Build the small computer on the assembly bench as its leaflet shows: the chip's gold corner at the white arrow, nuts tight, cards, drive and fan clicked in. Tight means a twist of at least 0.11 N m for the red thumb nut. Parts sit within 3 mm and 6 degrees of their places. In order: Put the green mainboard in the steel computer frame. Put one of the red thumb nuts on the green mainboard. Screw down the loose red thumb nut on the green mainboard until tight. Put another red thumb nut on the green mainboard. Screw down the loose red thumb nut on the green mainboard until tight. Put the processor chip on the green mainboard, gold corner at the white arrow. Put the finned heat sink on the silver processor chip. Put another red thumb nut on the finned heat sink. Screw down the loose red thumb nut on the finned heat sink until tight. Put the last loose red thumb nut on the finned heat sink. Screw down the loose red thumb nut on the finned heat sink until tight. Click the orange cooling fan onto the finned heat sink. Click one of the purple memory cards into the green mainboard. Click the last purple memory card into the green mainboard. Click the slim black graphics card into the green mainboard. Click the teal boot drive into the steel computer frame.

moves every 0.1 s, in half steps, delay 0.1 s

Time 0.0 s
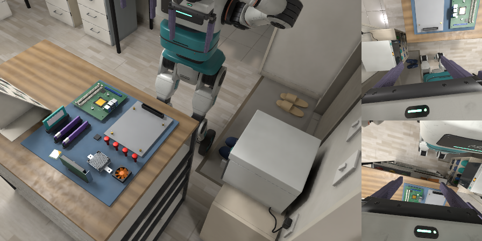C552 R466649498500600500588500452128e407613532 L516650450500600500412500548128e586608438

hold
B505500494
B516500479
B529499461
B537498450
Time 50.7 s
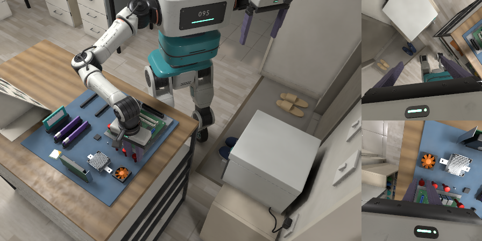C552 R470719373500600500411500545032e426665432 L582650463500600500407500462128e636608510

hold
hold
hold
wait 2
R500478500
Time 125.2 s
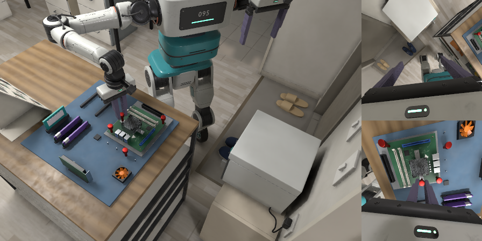C552 R454711414500600500416500446018e397649463 L582650463500600500407500462128e636608510

R501500497500616500500
R501500497498616501500
R501500497498616501500
R501500497500616500500
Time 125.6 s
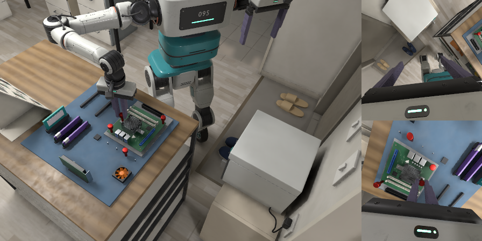C552 R454711414500600500405500531018e397649463 L582650463500600500407500463128e636608510

R499500498500618500500
R499500498498618501500
R499500498498616501500
R499498498500616500500
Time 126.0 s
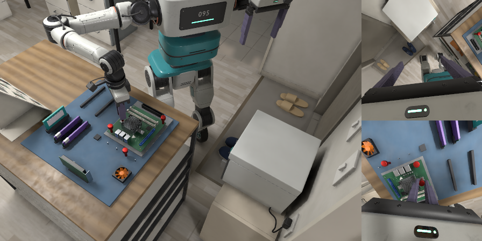C552 R454711414500600500465500593018e397649463 L582650463500600500407500462128e636608510

R499500498500608500515
R499500498498566501509
R500500500500524500500
R500500500500504500500
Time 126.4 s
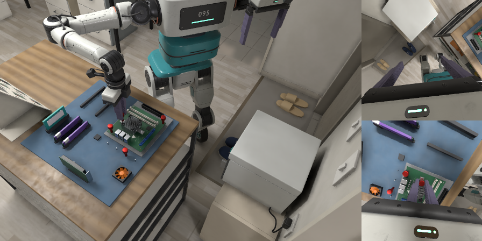C552 R454711414500600500533500594018e397649463 L582650463500600500407500462128e636608510

R500500500
hold
hold
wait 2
R500500500500450500500
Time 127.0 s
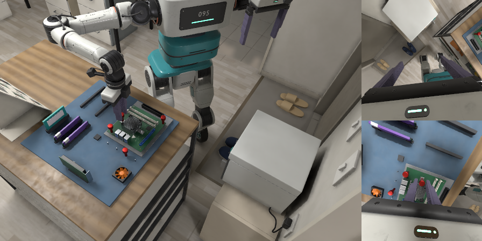C552 R454711414500600500537500593027e397649463 L582650463500600500407500463128e636608510

R500500500500402500500
R500500500500386500500
R500500500500384500500
R500500500500384500500
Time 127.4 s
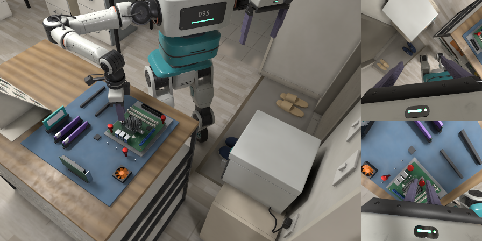C552 R454711414500600500479500598027e397649463 L582650463500600500407500463128e636608510

R500500500500384500500
R500500500500384500500
R500500500500384500500
R500500500500384500500
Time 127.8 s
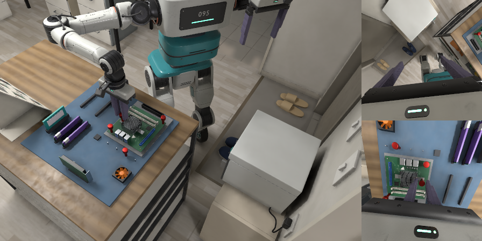C552 R454711414500600500417500556027e397649463 L582650463500600500407500462128e636608510

R500500500500382500500
R500500500500382500500
R500500500500384500500
R500500500500384500500
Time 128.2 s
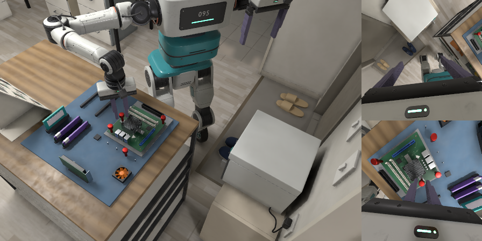C552 R454711414500600500408500460027e397649462 L582650463500600500407500462128e636608510

R500500500500384500500
R500500500500384500500
R500500500500384500500
R500500500500384500500
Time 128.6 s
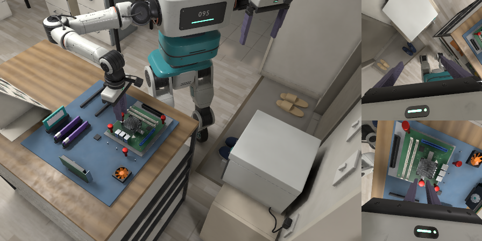C552 R454711414500600500473500404027e397649463 L582650463500600500407500463128e636608510

R500500500500384500500
R500500500500384500500
R500500500500384500500
R500500500501384502500
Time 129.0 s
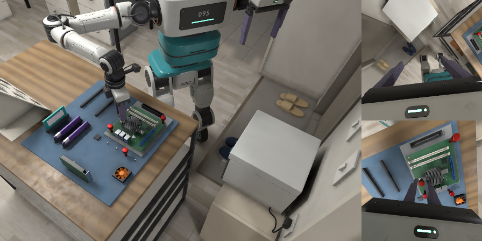C552 R454711414500600500557500418027e397649463 L582650463500600500407500462128e636608510

R500500500501384502500
R500500500500384500500
R500500500500384500500
R500500500500384500500
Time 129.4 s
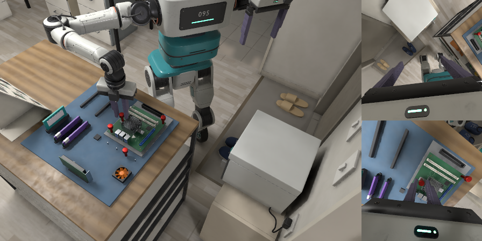C552 R454711414500600500600500493027e397649463 L582650463500600500407500463128e636608510

R500500500500392500473
R498500501500432500500
hold
hold
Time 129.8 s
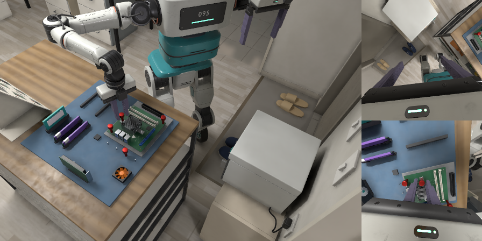C552 R454711414500600500579500561027e397649463 L582650463500600500407500462128e636608510

hold
hold
hold
hold
R500500500500548500500
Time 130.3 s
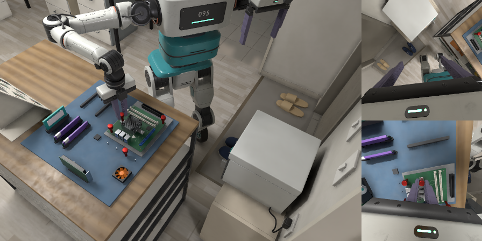C552 R454711414500600500579500562018e397648463 L582650463500600500407500462128e636608510

R500500500500598500500
R500500500500614500500
R500500500500616500500
R500500500500616500500
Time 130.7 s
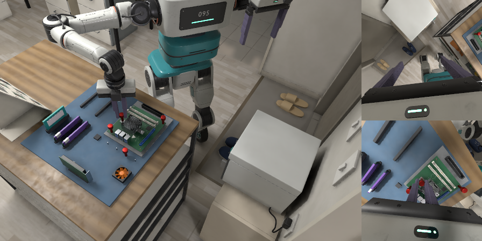C552 R454711414500600500600500498018e397648463 L582650463500600500407500462128e636608510

R500500500500616500500
R500500500500616500500
R502500499500616500500
R502500499500616500500
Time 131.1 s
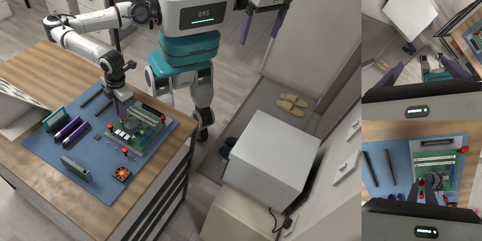C552 R454711414500600500570500428018e397649463 L582650463500600500407500462128e636608510

R502500499500618500500
R502500499500618500500
R502500499499616498500
R502500499499616498500
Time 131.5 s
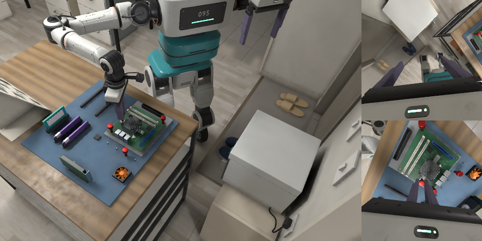C552 R454711414499600500477500403018e397650462 L582650463500600500407500463128e636608510

R502500499499616498500
R502500499499616498500
R502500499500616500500
R502500499500616500500
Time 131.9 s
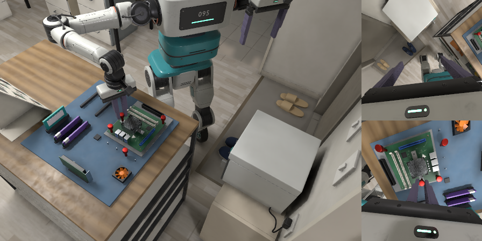C552 R454711414500600500410500456018e397649463 L582650463500600500407500463128e636608510

R501500497499616498500
R501500497499616498500
R501500497500618500500
R501500497500618500500
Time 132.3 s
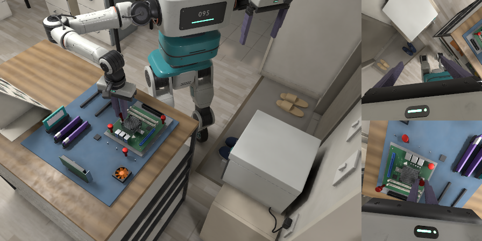C552 R454711414500600500409500541018e397649463 L582650463500600500407500462128e636608510

R501500497498616501500
R499500498498616501500
R499500498500616500500
R499500498500616500500
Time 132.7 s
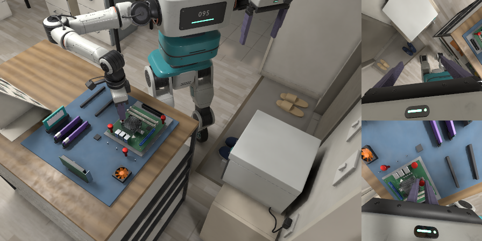C552 R454711414500600500475500597018e397649463 L582650463500600500407500462128e636608510

R500500500498608501515
R500500500500568500509
R500500500500524500500
hold
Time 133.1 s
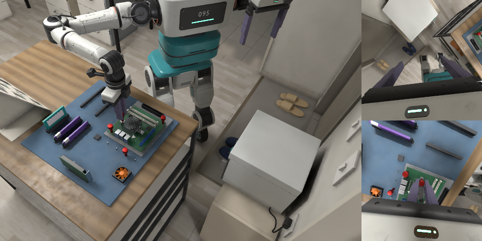C552 R454711414500600500537500593028e397649463 L582650463500600500407500462128e636608510

hold
hold
hold
hold
R500500500500452500500
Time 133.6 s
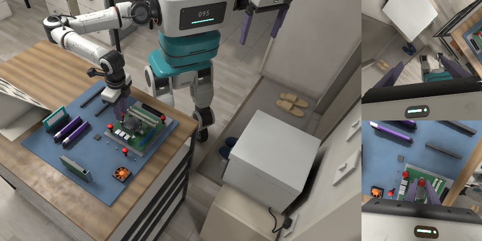C552 R454711414500600500537500593027e397649463 L582650463500600500407500462128e636608510

R500500500500404500500
R500500500500388500500
R500500500500386500500
R500500500500386500500
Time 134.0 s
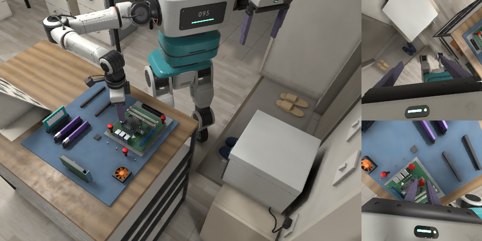C552 R454711414500600500481500598027e397649463 L582650463500600500407500463128e636608510

R500500500500386500500
R500500500500386500500
R500500500500388500500
R499500498500388500500
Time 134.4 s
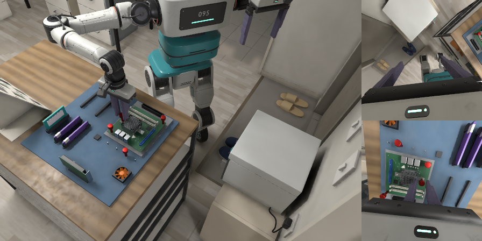C552 R454711414500600500408500539027e397649463 L582650463500600500407500462128e636608510

R499500498500386500500
R500500500500386500500
R501500502500386500500
R500500500500386500500
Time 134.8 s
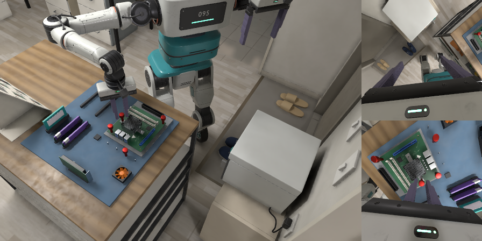C552 R454711414500600500410500456027e397649463 L582650463500600500407500463128e636608510

R500500500500386500500
R500500500500388500500
R500500500500388500500
R500500500500386500500
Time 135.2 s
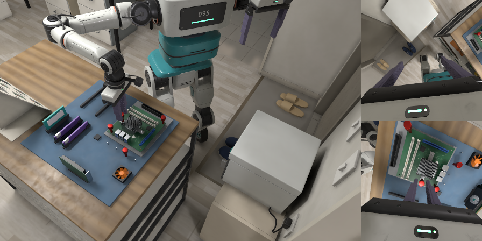C552 R454711414500600500475500403027e397649463 L582650463500600500407500463128e636608510

R500500500500386500500
R500500500500386500500
R500500500500394500473
R500500500501434502500
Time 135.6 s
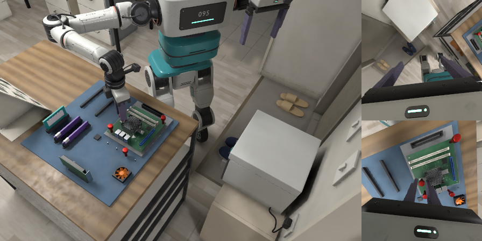C552 R454711414500600500558500418027e397648463 L582650463500600500407500462128e636608510

hold
R500500500500498500500
hold
hold
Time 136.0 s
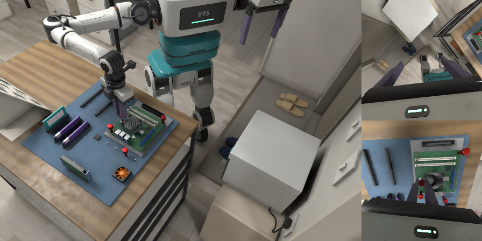C552 R454711414500600500572500431018e397649463 L582650463500600500407500463128e636608510

hold
hold
R502500499500544500500
R502500499500590500500
R500500500499604498500
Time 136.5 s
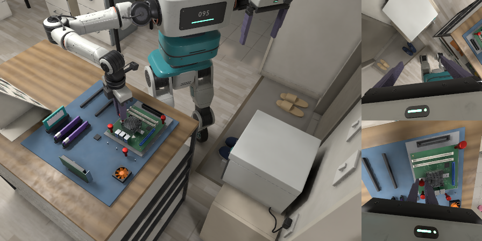C552 R454711414499600500562501422018e397650462 L582650463500600500407500463128e636608510

R500500500499604498500
R500500500500606500500
R500500500500606500500
R500500500500606500500
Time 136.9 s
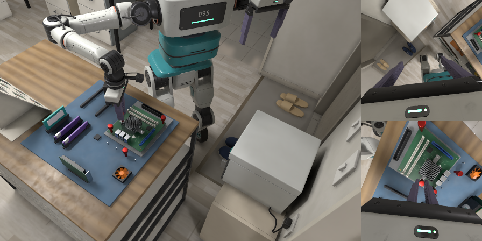C552 R454711414500600500477500403018e397649463 L582650463500600500407500462128e636608510

R500500500500606500500
R500500500500606500500
R500500500500604500500
R500500500500604500500
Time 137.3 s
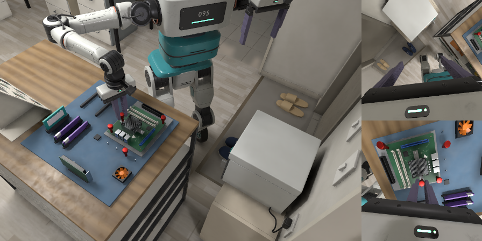C552 R454711414500600500419500441018e397649463 L582650463500600500407500462128e636608510

R500500500500606500500
R500500500500606500500
R500500500500606500500
R500500500500606500500
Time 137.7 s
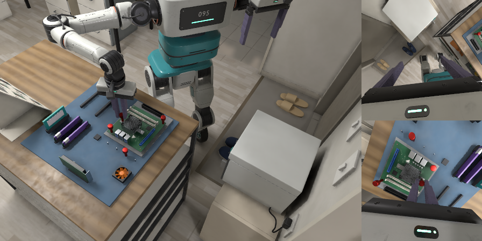C552 R454711414500600500401500516018e397649463 L582650463500600500407500463128e636608510

R502500499500606500500
R502500499500606500500
R502500499500606500500
R500500500500606500500
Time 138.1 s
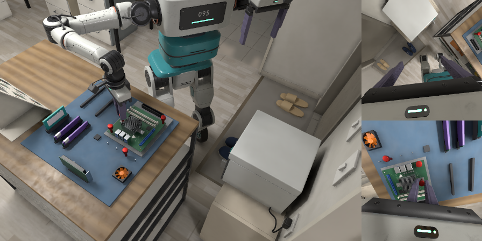C552 R454711414500600500443500582018e397649463 L582650463500600500407500463128e636608510

R499500498500600500500
R500500500500564500500
R502500499
hold
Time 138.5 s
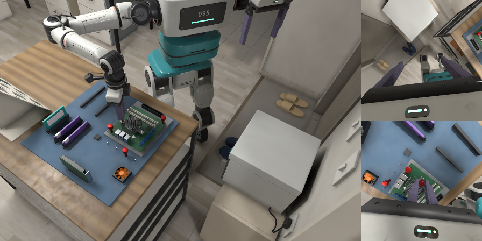C552 R454711414500600500506500600018e397649463 L582650463500600500407500462128e636608510

hold
R502500499500502500500
hold
hold
R502500499499502498514
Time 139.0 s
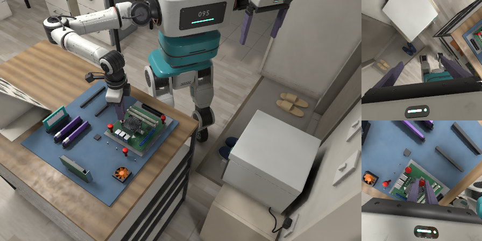C552 R454711414499600500507500600018e397650462 L582650463500600500407500463128e636608510

R502500499499502498510
R502500499500500500500
hold
hold
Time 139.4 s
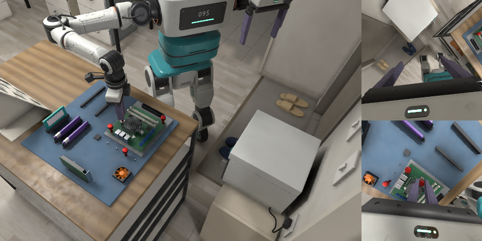C552 R454711414500600500507500600018e397649463 L582650463500600500407500462128e636608510

hold
R498500501
hold
hold
